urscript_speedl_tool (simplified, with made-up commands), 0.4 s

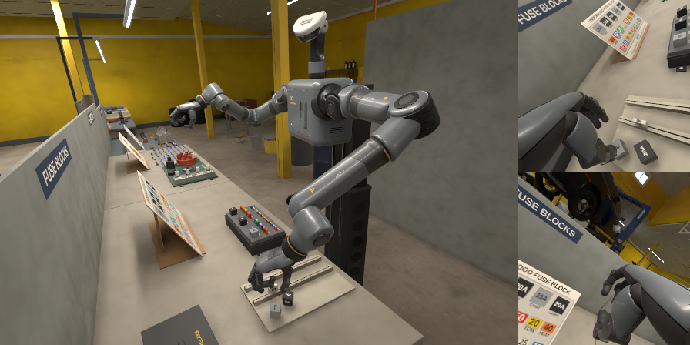R -369 192 1219, -38 92 -12, -88 -40 -25, 13, tips 17 26 108, 26 67 109, 6 44 75, -13 41 67. L 3 522 568, -1 100 1, 98 1 -19, 40, tips 16 -18 123, 26 -75 124, 6 -75 124, -13 -40 66. Base. Camera 626, -2 33 94, 100 6 0

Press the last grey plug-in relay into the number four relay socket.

right: speedl(in_tool([0.000, 0.000, 0.000, 0.00, 0.00, 0.00]), a=5)
right: rq_move(220)
right: set_thumb([0.000, 0.000, 0.000])
right: set_index([0.000, 0.000, 0.000])
right: set_middle([0.000, 0.000, 0.000])
right: set_ring([0.000, 0.000, 0.000])
left: speedl(in_tool([-0.015, 0.012, 0.080, 0.00, -0.01, 0.02]), a=5)
left: rq_move(148)
left: set_thumb([0.000, 0.000, 0.000])
left: set_index([0.000, 0.000, 0.000])
left: set_middle([0.000, 0.000, 0.000])
left: set_ring([0.000, 0.000, 0.000])
set_base([0.000, 0.000, 0.000])
